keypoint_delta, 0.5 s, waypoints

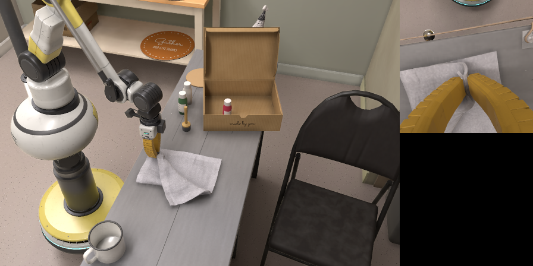R -167 1015 931, -1 100 0, 23 1 97, 2. Camera 1054, 0 70 71, 100 0 0

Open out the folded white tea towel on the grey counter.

R501514518500500495500500505
